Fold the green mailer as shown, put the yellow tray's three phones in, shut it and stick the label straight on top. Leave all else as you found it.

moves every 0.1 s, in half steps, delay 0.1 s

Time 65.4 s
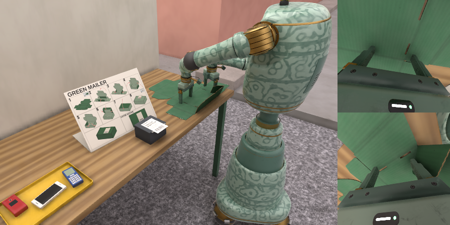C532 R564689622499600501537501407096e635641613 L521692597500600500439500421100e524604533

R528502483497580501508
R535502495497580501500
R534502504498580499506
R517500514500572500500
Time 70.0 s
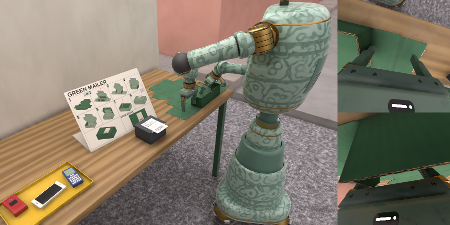C532 R556692626462588529439500421110e648646606 L526686568500600500439500421100e511596508

L561502527502500501500
L555502511
L533502501
L507500500
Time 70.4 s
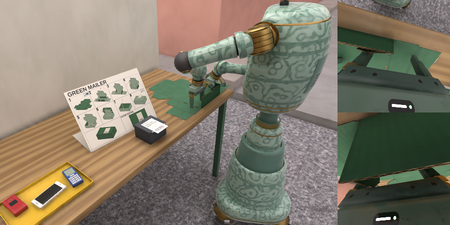C532 R556692626462588529439500421110e648646606 L538686573499600500439500421100e513597513

L472502505
L435502514
L411502524
L407504531500500500483
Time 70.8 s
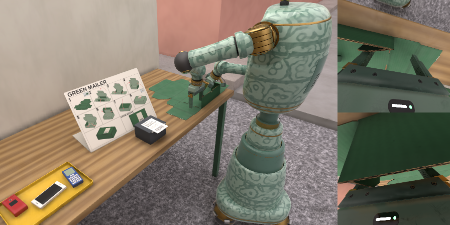C532 R556692626462588529439500421110e648646606 L530686574500600500439500421100e512597513

L411510536
L412516537503500499482
L414520538504500498500
L418520536504500498495
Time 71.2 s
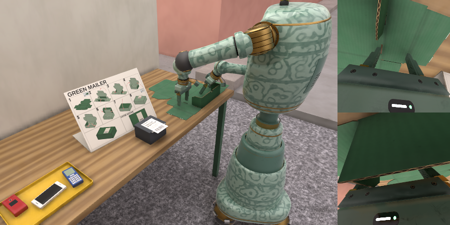C532 R556692626462588529439500421110e648646606 L511688582501600501439502421065e515600519

L439514529504500498500
L463510519
L483516508
L493524503
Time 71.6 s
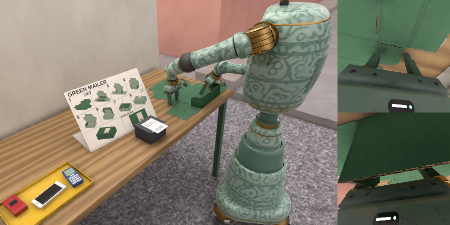C532 R556692626462588529439500421110e648646606 L501691587503600503439504421060e519603524

L496518502
hold
hold
R498522503 L499508504503500499500
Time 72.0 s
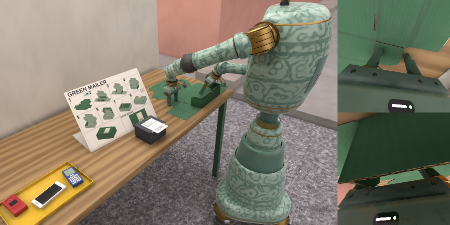C532 R556692626462588529439500421110e648646606 L500692587503600503439504421060e520603525

R498524503 L503504509507500497500
L508502517
L512502522
L509500516
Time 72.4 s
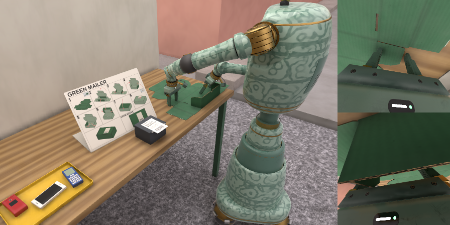C532 R556692626462588529439500421110e648646606 L501692588504600505439507421061e520604525

L507492512
L508482513
L510474514
L512472515e489478498
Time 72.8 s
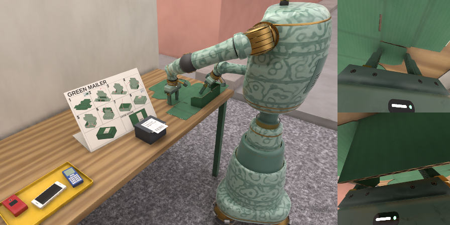C532 R556692626462588529439500421110e648646606 L502690589503600505439506421062e518602524

L514470519
L517472521
L517476521
L503494502
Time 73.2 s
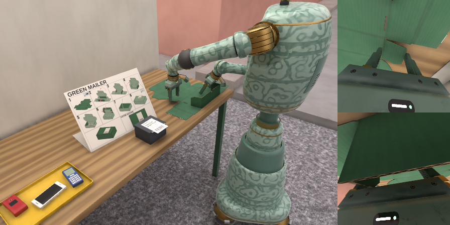C532 R556692626462588529439500421110e648645606 L503683591503600505439506421062e517597524

L488516482
L481542478
L484556484
L495544497
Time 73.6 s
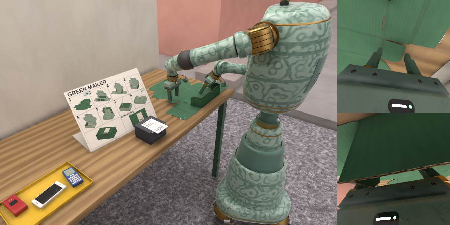C532 R556692626462588529439500421110e648646606 L501688588504600506439507421060e518601523

L499520504
L505504513
L509498518
L509486518
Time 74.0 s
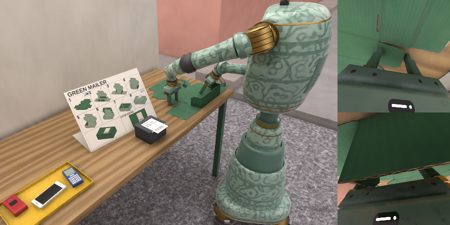C532 R556692626462588529439500421110e648646606 L502692588504600506439507421061e519603525

L510474517
L514468522
L518468527
L520470531
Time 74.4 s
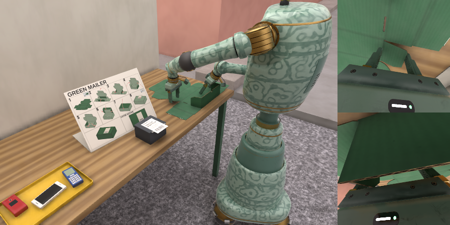C532 R556692626462588529439500421110e648645606 L503686591503600505439506421062e518599525

L524476533
L526490532497500501500
L532500531493500503500
L533502530492500504500e516492540
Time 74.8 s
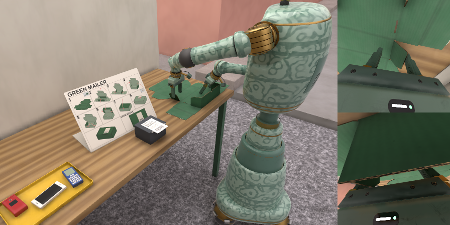C532 R556692626462588529439500421110e648646606 L509681597503600504439505421061e520598530

L528498526494500506473
L502494511495500504500
L478492497497500501467
L470496484
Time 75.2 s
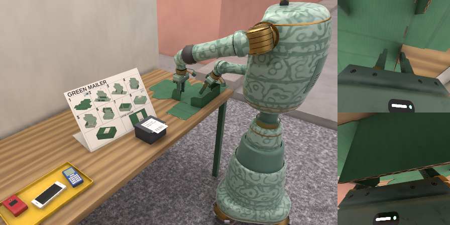C532 R556692626462588529439500421110e648646606 L512680600499600500439499421020e521596534

L475498480
L485500487
hold
L499502502
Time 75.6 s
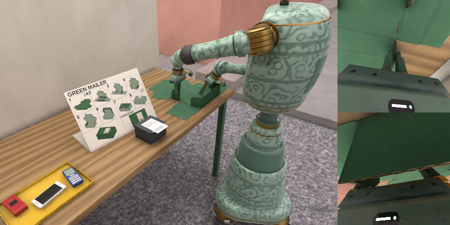C532 R556692626462588529439500421110e648646606 L508680597500600500439500421010e519596532

hold
hold
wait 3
L495504504
hold
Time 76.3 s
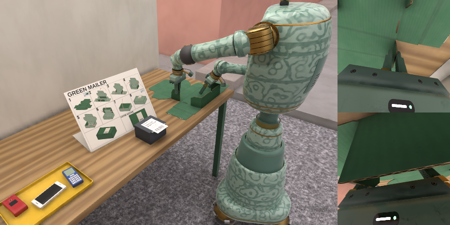C532 R556692626462588529439500421110e648646606 L508680597500600500439500421010e519596532

hold
hold
L499502502500500500497
hold
L498502503500500500497
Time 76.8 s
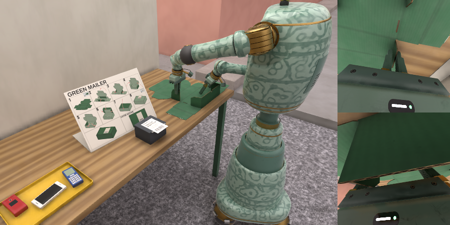C532 R556692626462588529439500421110e648646606 L508680597500600500439500421005e519596532

hold
L500498500506500506500
L506494494515500520500
L514492490524500533500
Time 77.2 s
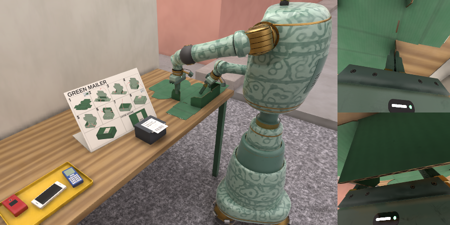C532 R556692627462588529439499421110e648646606 L508680597495600503439500421002e517594528

L522492486528500538507
L529496486520498538500
L536502486512492539500
L544508489502484533500
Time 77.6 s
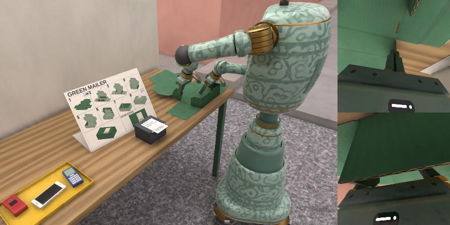C532 R555692626462588529439499420110e648646606 L512678594465592519442495419003e514594522

L547516491494474520507
L549526492493468507500
L546536490499466497507
L538542490508472491507
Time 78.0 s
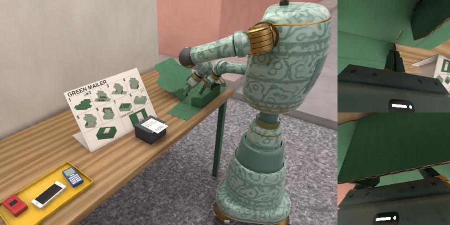C532 R555692626462588529440499420110e648646606 L521681591448585509460485410004e521600530

L527542489513484487507e506522487
L517540492516492487500e497516479
L509534494512498489500
L504534498508500491507
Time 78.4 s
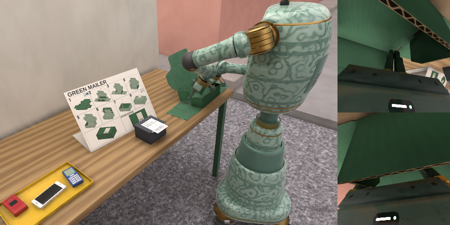C532 R555692626461588529440499420110e648646606 L526687589451586511470496405005e521604528

L499536502
L495532504
L495522504
L495520504501502498507
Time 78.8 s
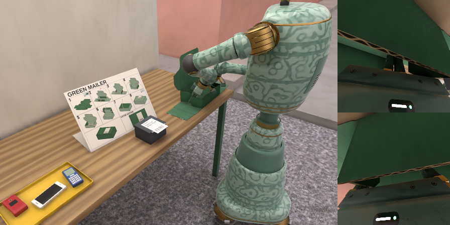C532 R555692626461588529440499420110e648646606 L527691589453587513470498405004e522605527

hold
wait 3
R501504510490500491494 L495522504501500498490
R501484520478496483470 L495524504
R509474537466494482500
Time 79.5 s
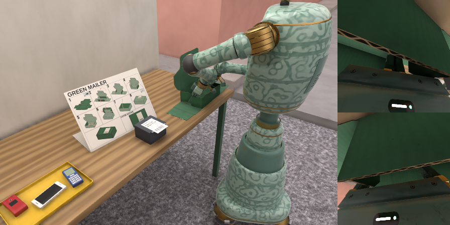C532 R556691627466591524440498420095e645645607 L527691589453588512471498404003e522606527

R518474548457492485480
R530482559455492491500
R536488568461494498500
R543496580471494504500
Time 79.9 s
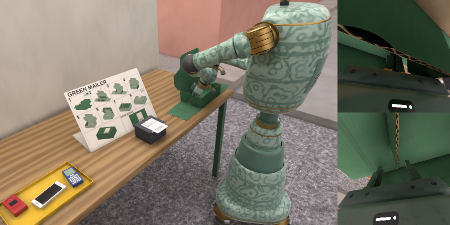C532 R561687638473596494444479420060e642642617 L527691589453588512471497404003e522606528

R541502590479496510500
R527504593488498514500
R507504587496498517500
R475504577501498513500
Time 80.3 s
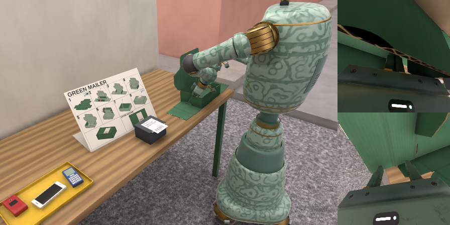C532 R568687656466592480449464422060e645638627 L527691589453587512471497404003e522606528

R447502561503500507500
R439500515
R456502468
R498502443504500498500
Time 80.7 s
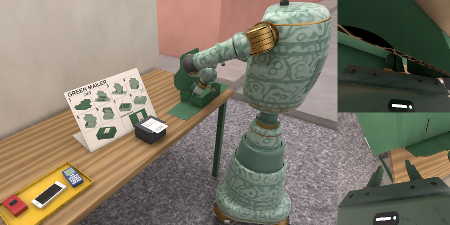C532 R559687663461590480451462422060e637633630 L527691589453587512471497404002e522606528

R537502438505502496500
R548502433509502494500
R535502427514504493500 L495524504
R510500420521506487500
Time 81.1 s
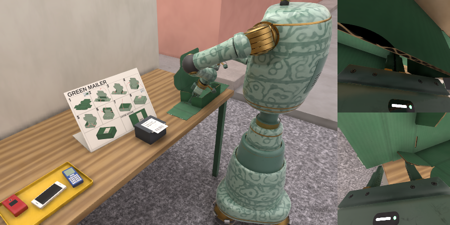C532 R566686650463592486449468420060e648641620 L527691589453588512471497404002e522606528

R487498416527506485500
R467496427529508486500
R458494445528508490500
R450494464527506496500
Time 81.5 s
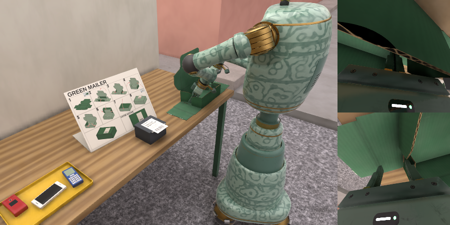C532 R563685634472596507442489419060e645644609 L527691589453588512471497404002e522606528

R445496478522504500500
R448498491514504505500
R457500500507502507500
R473502504
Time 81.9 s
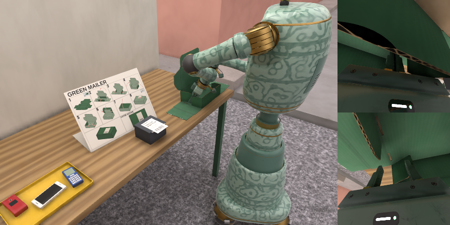C532 R551684630471593523439500421060e637643607 L527691589453588512471497404002e522606528

R491498503
R512474503
R531450504
R543442505
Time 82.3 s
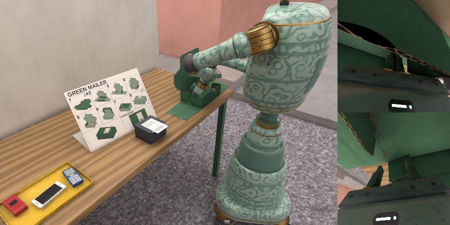C532 R552680630470593523439500420060e639644606 L527691589453588512471497404002e522606528

R545448511501500498481
R553470529
R564492545498500499462
R568504556488498499500
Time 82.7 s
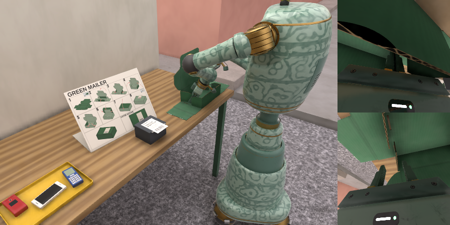C532 R563671634470593523439500420027e646646605 L527691589453588512471497404002e522606528

R569510559478496500484
R562520559471496500500
R556528560468494500495
R549540560467494499500
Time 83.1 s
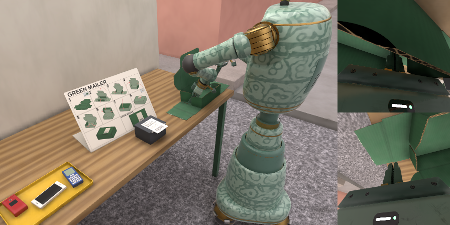C532 R578673645469595506442486420000e655645612 L527691589453588512471497404002e522606528

R544550561467494499500
R537558556467496499500
R533564551467496499500
R521574536467496499500
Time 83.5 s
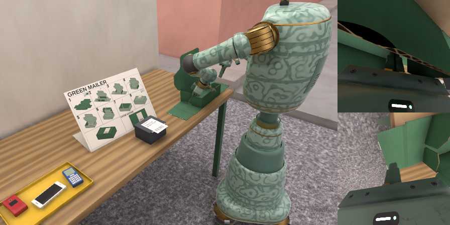C532 R588685657469593481445466424000e657642622 L527691589453588512471497404002e522606528

R510578521468496500500
R502562508478496500500
R499538502488498499500
R497518498494500498500
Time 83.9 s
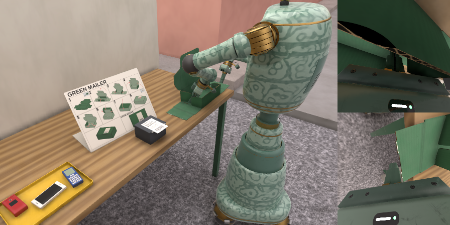C532 R590698660469587462448451430000e651638627 L527691589453588512471497404002e522606528

R497508501498500499500
hold
hold
hold
hold
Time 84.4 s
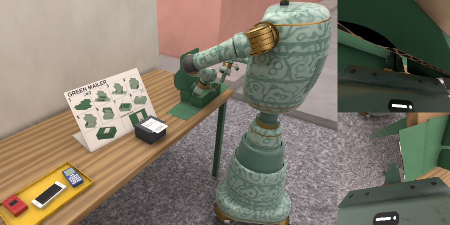C532 R590700660470587460448450431000e650638628 L527691589453588512471497404002e522606528

R496502502
hold
R496502502
hold
R498502503
hold
R496500495
R492498483
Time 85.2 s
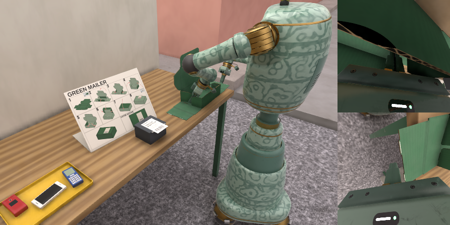C532 R590700660470587460448450431000e650638627 L527691589453588512471497404002e522606528

R492492480
R493482488498500499500
R494472494499500497500
R490464493502500497500
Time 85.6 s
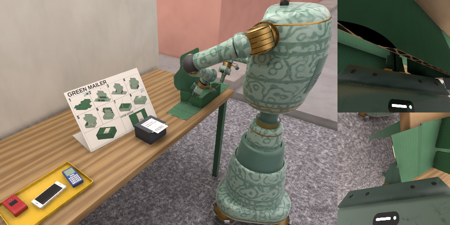C532 R589696657470587461447451431000e652639626 L527691589453588512471497404002e522606528

R484464484506500494500
R476468472509500494500e495508482
R466486460e487510477
R459512450492498504500e481510475
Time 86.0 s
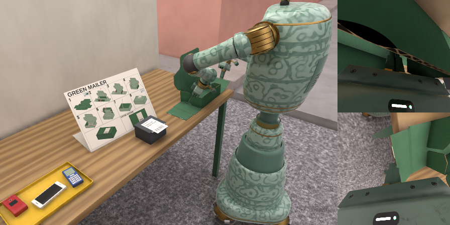C532 R585689653473590466445457428000e652640623 L527691589453588512471497404002e522606528

R463522458488498507500
R466526458489500505500 L497524505504504498500
R468506469493502507500
R477472477493504514500
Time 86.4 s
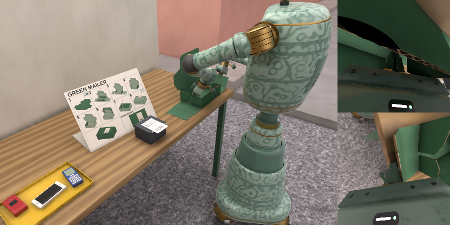C532 R579691645469586460448449432000e649642619 L527691589453588512471497404002e522606528

R475452476494508520510
R465442469496510524506
R455450463495512528529e504516455
R458472469495516528500
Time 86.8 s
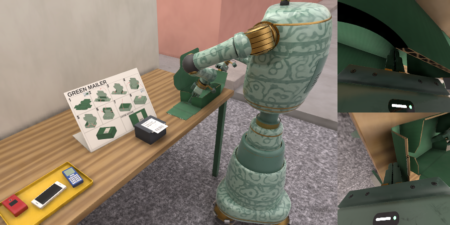C532 R573680639452578460452439437016e652644613 L527691589453588512471497404002e522606528

R463486473498518528540
R460486470499518526522
R459482468503520524500
R459476468508520520500
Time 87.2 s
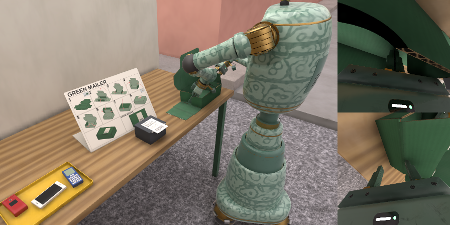C532 R565676633433567469457430443059e652647600 L527691589453588512471497404002e522606528

R468478476507516514500
R480488487e511500488
Re524500521
R492502497502500501500e524500521
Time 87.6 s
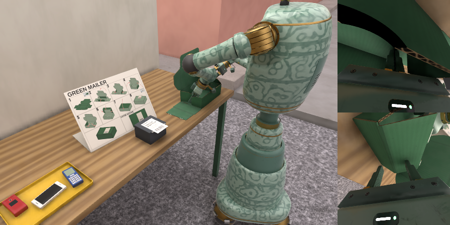C532 R561673629426563476457429444060e654648596 L527691589453588512471497404002e522605528

R483496486508506503500e508502488
R476498479516508498500
R479518481526506486500
R487534491536502476493
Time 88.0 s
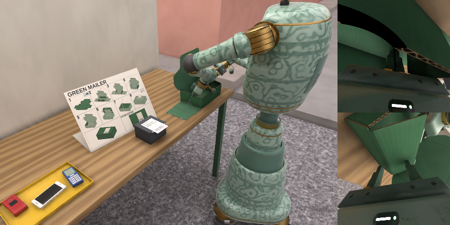C532 R558673626427567487453437438060e654648591 L527691589453588512471497404002e522605528

R494542498540502469500
R497542501541500467487
R500538507541500467500e486498495
R498538503540500466495e487498505
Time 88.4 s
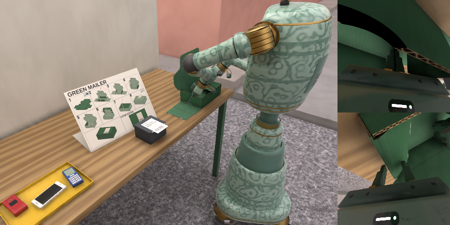C532 R558680626444582510442470424041e651648588 L527691589453588512471497404002e522605528

R500540507540500466500e486498510
R500540507533500472492e487500505
R502538508518500483500
R502530508503500495471
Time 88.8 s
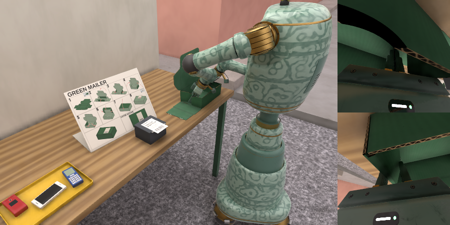C532 R559687627460586531439500420029e648647589 L527691589453588512471497404002e522606528

R507514512
R507508514
R507506514
R505506511
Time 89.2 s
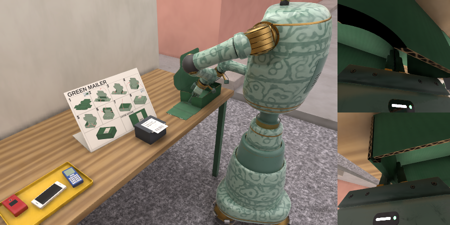C532 R560687629460587530439499421009e649648590 L527691589453588512471497404002e522606528

hold
hold
R499512504501498498497
R499520504
R499530504
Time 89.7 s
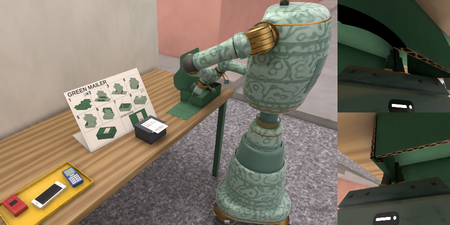C532 R560687629460586531439500421009e649647590 L527691589453588512471497404002e522606528

R501540506500498500508
R501546506
R499538504498498499508
hold
